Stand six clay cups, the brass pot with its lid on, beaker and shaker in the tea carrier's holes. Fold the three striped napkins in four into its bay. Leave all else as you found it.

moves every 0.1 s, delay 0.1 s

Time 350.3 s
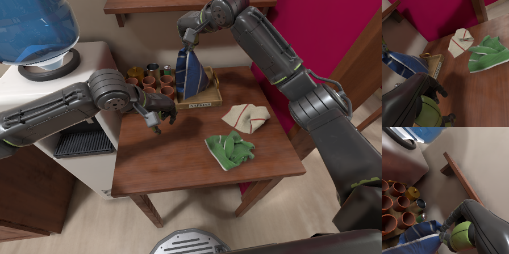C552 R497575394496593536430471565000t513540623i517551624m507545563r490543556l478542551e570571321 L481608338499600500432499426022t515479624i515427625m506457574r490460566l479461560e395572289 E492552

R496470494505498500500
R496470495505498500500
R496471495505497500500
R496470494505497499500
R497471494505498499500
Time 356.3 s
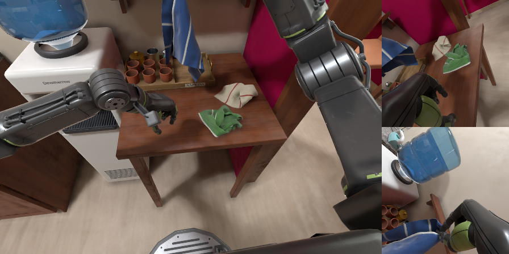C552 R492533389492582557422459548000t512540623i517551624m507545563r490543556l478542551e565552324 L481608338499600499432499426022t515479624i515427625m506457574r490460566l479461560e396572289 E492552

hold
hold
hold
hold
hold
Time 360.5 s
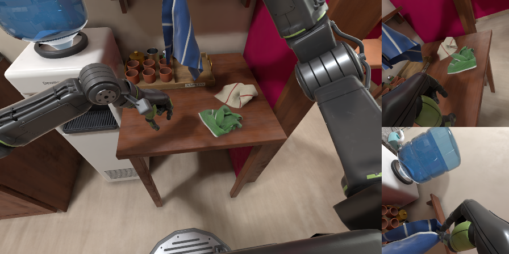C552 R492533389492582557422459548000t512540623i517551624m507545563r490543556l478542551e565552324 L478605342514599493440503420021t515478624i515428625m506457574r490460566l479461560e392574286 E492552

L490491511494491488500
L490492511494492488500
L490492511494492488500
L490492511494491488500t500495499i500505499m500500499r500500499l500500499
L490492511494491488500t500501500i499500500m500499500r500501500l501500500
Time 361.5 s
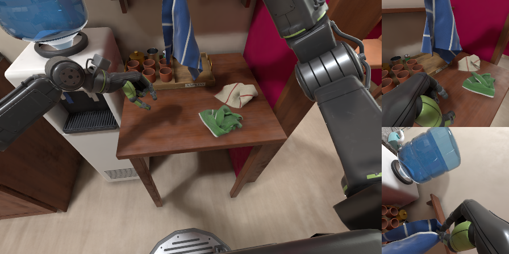C552 R492533389492582557422459548000t512540623i517551624m507545563r490543556l478542551e565552324 L468596354559579484470503405013t515473623i516433625m506456573r490460566l479461559e388578279 E492552

L494493511496490489500t499503501i499498501m500500501r500500501l500500501
L496492512498490489500t500502500
L499492513500490488500
L501492514501489488500
L502492514501489489500t500499500i500501499
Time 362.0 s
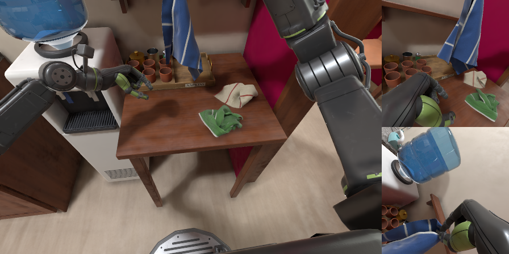C552 R492533389492582557422459548000t512540623i517551624m507545563r490543556l478542551e565552324 L467592362577563493488503401017t515475624i515431626m506456574r490460566l479461560e388582277 E492552

L503492514501489489500t500499500e503505500
L503493514501489489500i500501500e503505501
L503493514501489489500
L504493514501489489500i500499500
L503492515501489489500i500501500
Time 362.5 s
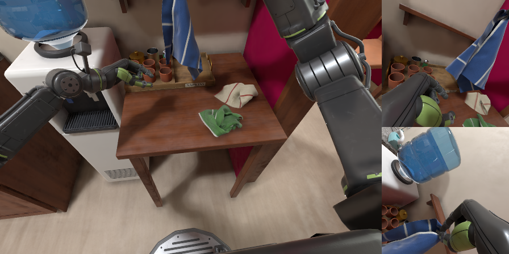C552 R492533389492582557422459548000t512540623i517551624m507545563r490543556l478542551e565552324 L468588371589545511510505401015t515474624i515432625m506456574r490460566l479461560e390585277 E492552

L503492514501489488500
L504492514502488488500
L504493514501488489500
L503493512501490490500
L503495510501492492500
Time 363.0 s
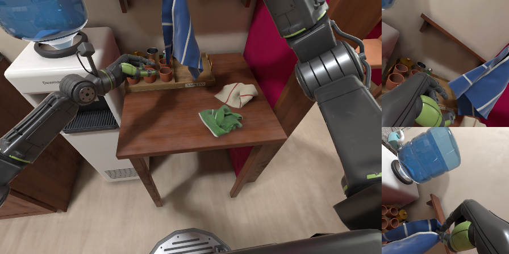C552 R492533389492582557422459548000t512540623i517551624m507545563r490543556l478542551e565552324 L470583380592525530530502405015t515474624i515432625m506456574r490460567l479461560e397593278 E492552

L502496507501494494500
L501497505500496496500
L501498502500498498500
L501499499500499499500
hold
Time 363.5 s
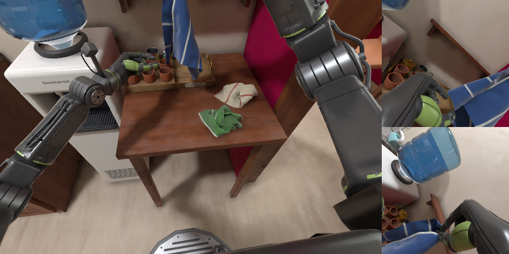C552 R492533389492582557422459548000t512540623i517551624m507545563r490543556l478542551e565552324 L470582383591517537538500408015t515474624i515432625m506456574r490460567l479461560e401598278 E492552

hold
L501498499
hold
L501498499
L502498499
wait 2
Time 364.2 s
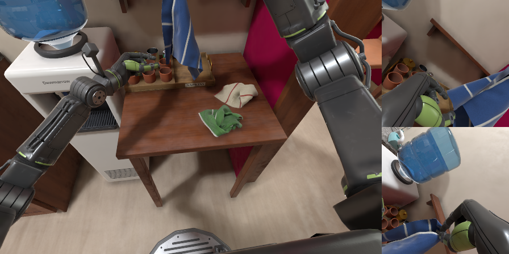C552 R492533389492582557422459548000t512540623i517551624m507545563r490543556l478542551e565552324 L471582383591517538538500408015t515474624i515432625m506456574r490460567l479461560e402598278 E492552

hold
L501499499
L503499500i500501500
L506499501t500495499i500506499m500500499r500500499l500500499
L509499502t500501500i500501500m499500500
L511499503t500495499i500506499m500500499
L512500503t500502500i500499500m500500501
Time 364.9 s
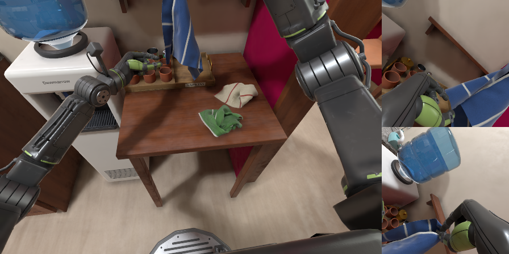C552 R492533389492582557422459548000t512540623i517551624m507545563r490543556l478542551e565552324 L474582385591517538538500408011t515473624i515436625m506456574r490460566l478461559e405599280 E492552

L513500503t500500501i500498500l501500501
L513500503t500502501i500498501
L511499503t500500501i499499500
L509499502
L507500501t500499500
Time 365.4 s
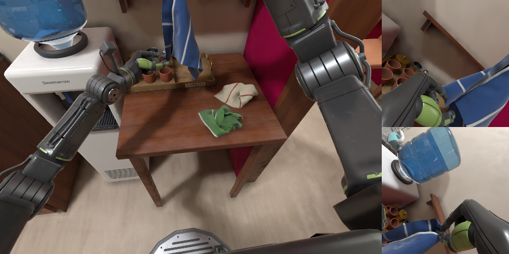C552 R492533389492582557422459548000t512540623i517551624m507545563r490543556l478542551e565552324 L480582387591517538538500408012t515473625i515435625m506456575r490460566l479461560e410600283 E492552

L504500500i500499500
L502499499
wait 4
L500499499
hold
L499499499
hold
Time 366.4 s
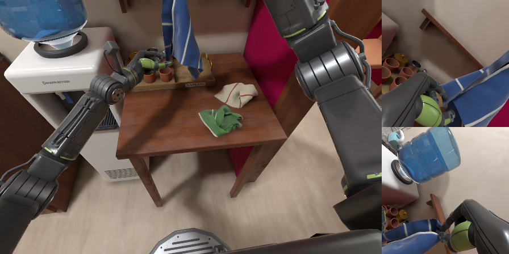C552 R492533389492582557422459548000t512540623i517551624m507545563r490543556l478542551e565552324 L481582387591517538538500408012t515472625i515434625m506456575r490460566l479461560e411601283 E492552

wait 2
Lt500494500i500504500
hold
Lt500495500i500504500
Lt500496500i501504500
Li501504500
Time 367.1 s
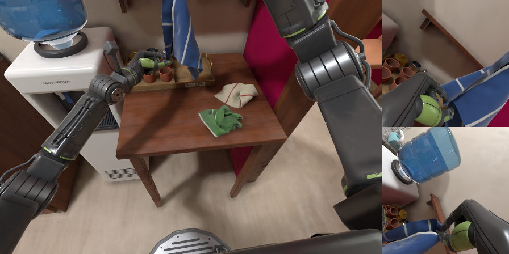C552 R492533389492582557422459548000t512540623i517551624m507545563r490543556l478542551e565552324 L481582387591517538538500408004t515466625i515438625m506456575r490460566l479461560e411601283 E492552

Lt500495499i500504499m500500499
Lt501483494i502516494m500500497r500500498l500500498
Lt500495498i500504499m500500499r500499500l500500499
Lt501490496i502509497m500500498r500499498l500500498
Lt502483493i503516493m500500497r500500497l500500497
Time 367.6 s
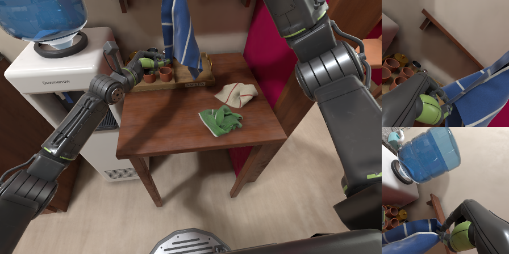C552 R492533389492582557422459548000t512540623i517551624m507545563r490543556l478542551e565552324 L481582387591517538538500408000t516459623i516446624m506456573r490460565l479461559e411601283 E492552

Lr500500497l501500497
Lt501485494i502514494m500500497r500500497
Lt501488495i502512495m500500497r500500497l501499498
Li502511496m500500497l500500498
Lm500500497r500500497l500500498
Lm500500497l500500498
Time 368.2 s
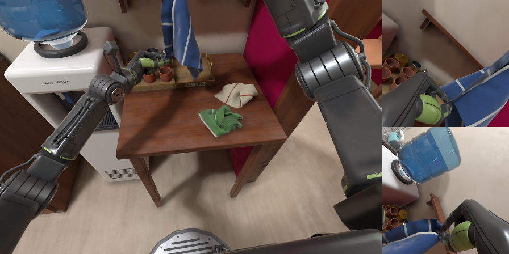C552 R492533389492582557422459548000t512540623i517551624m507545563r490543556l478542551e565552324 L481582387591517538538500408000t516458623i517447624m506456567r490460559l479461554e411601283 E492552

Li502512495m500500497r500499498l500499498
Lm500500497
Lt501487495m500499498r499499499l500499499
Lr499499499l500499499
R501499498 L500499499500500501500
R501500497 L499498499500501502500r500499499l500499499
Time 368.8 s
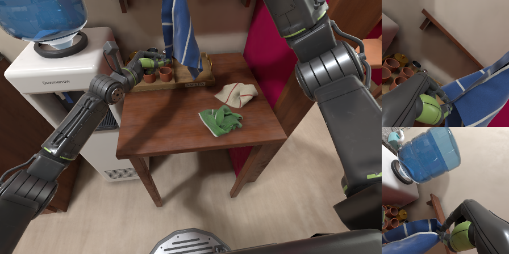C552 R492533389492582557422459548000t512540623i517551624m507545563r490543556l478542551e565552324 L481583387591518538538500408000t516458623i517447624m507455563r490458557l478459551e411601283 E492552

R502501495499499499500 L497496499500503504500r500499499
R503503492499497498500 L495494499500506507500
R504504489499496497500 L493493499500508510500e478467509
R505506487498496497500 L490491499500509513500r500499500e478463509
R506507486497496497500 L489490498500510514500e482464509
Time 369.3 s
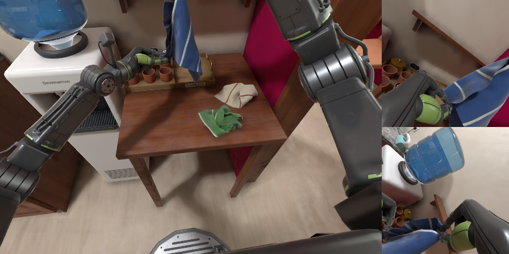C552 R493536385492583555419463545000t512540623i517551624m507545563r490543556l478542551e567553324 L478581387591531527527505404000t516458623i517447624m507455563r490457556l478458551e402588286 E492552

R506508486497495497500 L490490498500511514500e488468509
R506507486498495497500 L490490499500511514500e494473509
R506507486498495497500 L491490499500511515500
R506508485497495496500 L491490498500511515500
R506508485497495496500 L492490498500511514500
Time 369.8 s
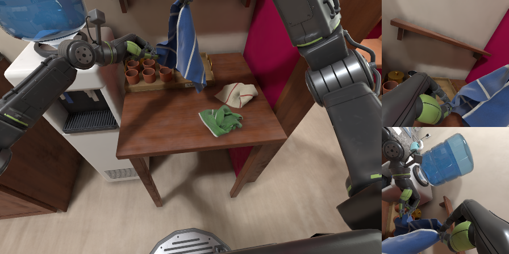C552 R496540377493586551413470538000t512540623i517551624m507545563r490543556l478542551e572556323 L472577386583555510506509401000t515458623i517447624m507455563r490457556l478458551e399574291 E492552

R505507485497495497500 L492490498501511514500
R504507485498495497500 L492490498502511514500
R502507485498495497500 L493490498502510514500
R499507484497495497500 L494491498504509514500
R496507483497495497500 L495491498506509514500
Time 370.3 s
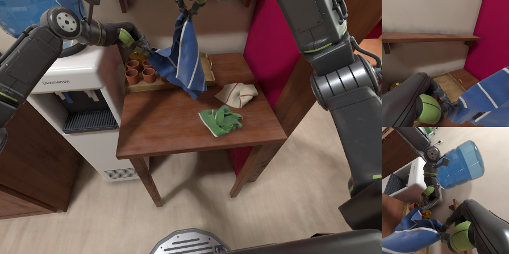C552 R498545370493589546408477531000t512540623i517551624m507545563r490543556l478542551e574557322 L467573385567574498484512402000t515458623i517447624m507455563r490457556l478458551e401565295 E492552

R493507481498495497500 L495492498507509514500
R491507481498495497500 L496492498507509514500
R491506481497494497500 L496492498508509513500
R492507481497494497500 L496492498508509513500
R492507481498495497500 L496492498508509513500
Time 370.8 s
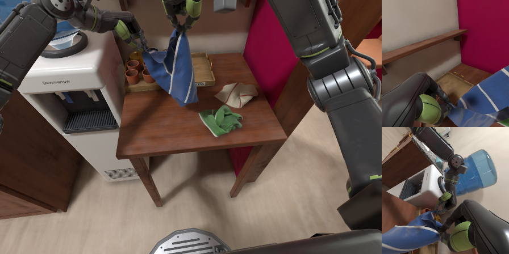C552 R493549360494591541404483522000t512540623i517551624m507545563r490543556l478542551e573559322 L463570385546589500464518408000t514457623i517447624m507455563r490457556l478458551e403559297 E492552

R492507481498495498500 L497491498508509513500
R492507482497495498500 L497492497508509514500
R492507482497495497500 L496493498508509514500
R491507481498494497500 L496493498508509513500
R491507481498494497500 L497492497508509513500e501489502
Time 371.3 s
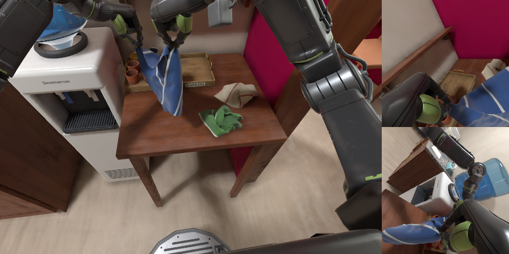C552 R489553350495593537402489514000t512540623i517551624m507545563r490543556l478542551e570560323 L460567385523597508445520419000t514457622i517447624m507455563r490457556l478458551e405554299 E492552

R491507481498495498500 L498493497508510513500e501488500
R490506481498495498500 L499493497508510512500
R489506480497495498500 L501494497507511511500
R487506480497496498500 L504493496508512510500
R485506479497496498500 L507495496508512509500
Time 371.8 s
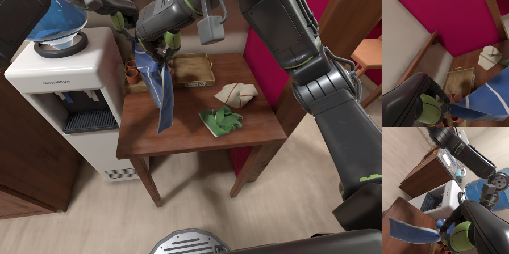C552 R483558340495595532400493505000t512540623i517551624m507545563r490543556l478542551e566561324 L459564384504598520426516435000t514457622i517447624m507455563r490457556l478458551e405549299 E492552

R484506478497496498500 L508495496508513508500
R484505478497496498500 L509495495507514508500
R484505479497496499500 L509495495507514508500
R486505482498496499500 L509495496507512507500
R489504485498497499500 L507496497506510505500
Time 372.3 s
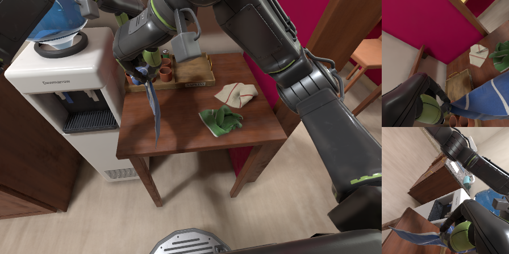C552 R474561329496596527400497498000t512540623i517551624m507545563r490543556l478542551e558561324 L463562383496594533411512457000t513457622i517447624m507455563r490457556l478458551e407549300 E492552

R493502489499498499500 L505497497504507504500
R496501493 L503498498502504503500
R498500496500499500500
hold
hold
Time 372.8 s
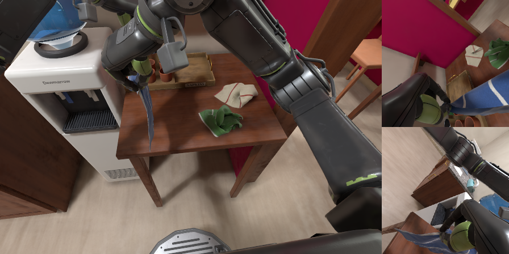C552 R472562326496596526400498495000t512540623i517551624m507545563r490543556l478542551e555561324 L464561382494593537407509463000t513457622i517447624m507455563r490457556l478458551e407548300 E492552

hold
hold
hold
R502499499
hold
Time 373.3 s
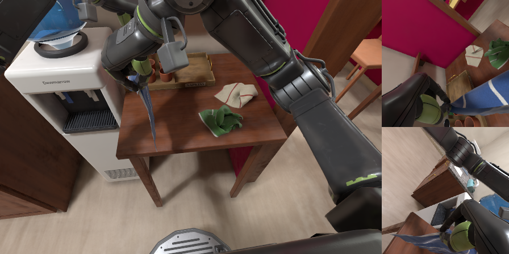C552 R472562326496597526400498495000t512540623i517551624m507545563r490543556l478542551e556561324 L464561382495593537407509463000t513457622i517447624m507455563r490457556l478458551e407548300 E492552

hold
hold
hold
hold
R501502501502500500500 L501497498502500500500
R502505504504501501500 L502494499503500500500
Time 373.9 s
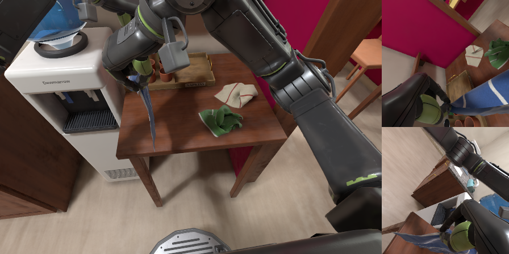C552 R472563326496596527400498495000t512540623i517551624m507545563r490543556l478542551e556562324 L465561382495592538407510463000t513457622i517447624m507455563r490457556l478458551e407548300 E492552

R503509508508502502500 L502491499505500500500
R504513511512502503500 L503488500508499500500
R506517514515502503500 L503485500511499501500
R506520516517502503500 L504483500512499501500
R506521517518502504500 L504482500512498500500
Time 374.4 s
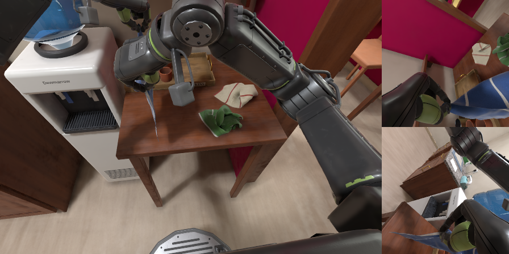C552 R474570334493587548400494498000t512541623i517551624m507545563r490543556l478542551e563568323 L466554383493585552408515464000t513457622i517447624m507455563r490457556l478458551e404548298 E492552

R506521517518502504500 L503482500512498500500
R506520519517502504500 L504483500511499501500
R506519521517502504500 L505484499511499501500
R506517523517502504500 L506486499510499500500e497497498
R505515525516502504500 L507488499509499500500
